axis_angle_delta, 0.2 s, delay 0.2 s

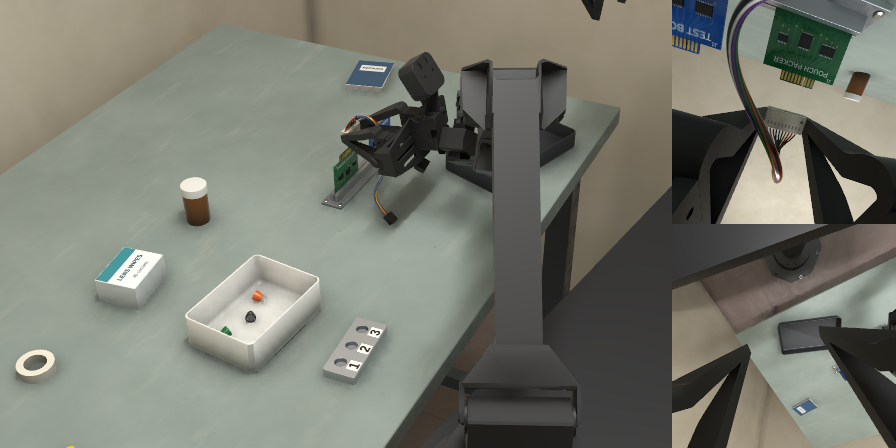R 314 -159 249, -3 2 -100, 3 100 1, 66. L 540 92 102, 98 13 -17, -14 99 -3, 33. Camera -247 1042 827, 54 -61 -58, -77 -63 -5

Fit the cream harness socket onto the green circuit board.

right position: 0.0 0.0 0.0
left position: 0.1 0.2 -0.4; rotation: -0.60 -0.14 0.79 0.3; gripper: 2.9
